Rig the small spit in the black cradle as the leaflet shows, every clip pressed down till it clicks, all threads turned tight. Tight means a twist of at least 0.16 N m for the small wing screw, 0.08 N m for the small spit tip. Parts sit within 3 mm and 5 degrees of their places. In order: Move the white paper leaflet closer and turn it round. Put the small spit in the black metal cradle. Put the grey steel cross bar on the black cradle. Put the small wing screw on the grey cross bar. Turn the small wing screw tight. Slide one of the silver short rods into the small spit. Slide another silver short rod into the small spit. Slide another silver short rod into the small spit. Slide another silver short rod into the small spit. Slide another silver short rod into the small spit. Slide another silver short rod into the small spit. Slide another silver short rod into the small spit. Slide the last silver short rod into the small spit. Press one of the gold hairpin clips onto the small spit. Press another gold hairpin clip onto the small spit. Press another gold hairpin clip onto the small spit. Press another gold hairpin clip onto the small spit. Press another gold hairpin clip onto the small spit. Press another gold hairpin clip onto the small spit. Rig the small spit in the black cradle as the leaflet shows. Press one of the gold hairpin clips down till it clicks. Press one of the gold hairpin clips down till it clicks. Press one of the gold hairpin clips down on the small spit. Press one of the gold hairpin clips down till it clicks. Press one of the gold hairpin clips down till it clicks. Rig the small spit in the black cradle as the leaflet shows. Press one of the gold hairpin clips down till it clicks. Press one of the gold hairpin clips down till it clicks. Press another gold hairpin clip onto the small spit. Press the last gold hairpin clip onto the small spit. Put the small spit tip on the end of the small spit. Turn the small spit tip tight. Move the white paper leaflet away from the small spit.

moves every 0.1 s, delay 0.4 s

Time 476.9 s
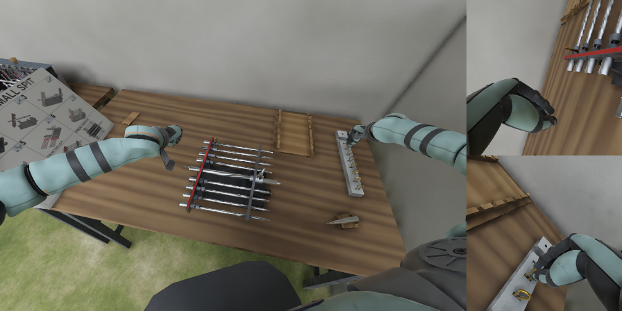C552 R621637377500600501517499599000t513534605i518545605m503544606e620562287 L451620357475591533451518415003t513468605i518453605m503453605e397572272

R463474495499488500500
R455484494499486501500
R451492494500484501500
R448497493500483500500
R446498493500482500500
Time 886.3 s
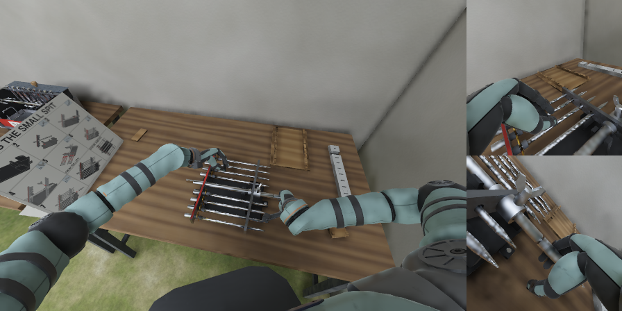C549 R545658326502600509518491598031t513518604i518563605m504560605e608586291 L494634351560578484461511409003t513469605i518453605m503453605e418593276

R499503495
hold
hold
R500501501i500496500e498499505
R501499507e498496507
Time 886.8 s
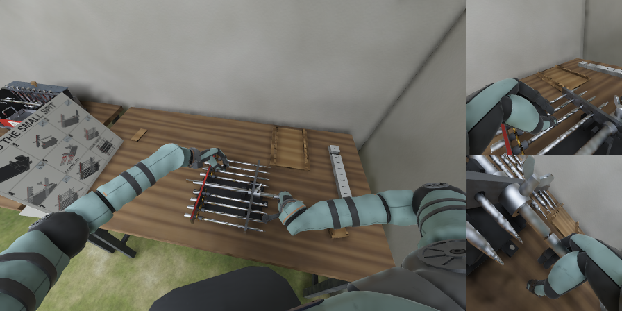C549 R545662327501600509518491598030t513518604i517560605m503561605e607588290 L494634351560578484461511409003t513469605i518453605m503453605e418593275

R501489506i500498500e501493504
R500479501i500502500e504490502
R499477497i500504500e505490501
R498478494i500504500e504492501
R498487490
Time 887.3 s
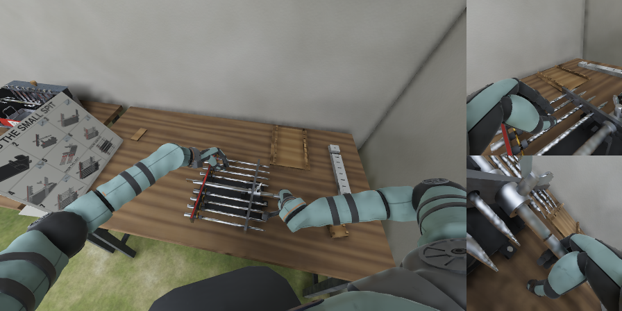C549 R546661329502600509518491598028t513518604i517556605m503561605e607586293 L494634351560578484461511409003t513469605i518453605m503453605e418593276

R497497487
R497502490i500499500
R498506494i500495500m500497500
R499509496i500493499m500496499
R499512497i500492499
